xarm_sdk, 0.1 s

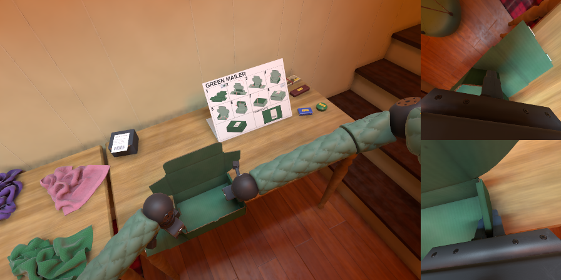R 670 -113 810, 48 0 -88, -1 -100 0, 9. L 606 160 834, 5 0 -100, 85 52 4, 0. Base. Camera 239 74 1659, 64 -18 -75, -39 -92 -11
right.set_servo_cartesian([669.9, -113.3, 809.5, -180.0, -28.5, -0.6])
right.set_gripper_position(70)
left.set_servo_cartesian([605.8, 160.1, 834.5, 177.7, 1.4, 121.5])
left.set_gripper_position(0)
base.move(0.0, 0.0, 0.0)

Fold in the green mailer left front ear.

right.set_servo_cartesian([670.2, -113.3, 803.2, -179.9, -29.8, -0.2])
right.set_gripper_position(0)
left.set_servo_cartesian([616.9, 142.4, 835.0, 177.1, 0.6, 98.0])
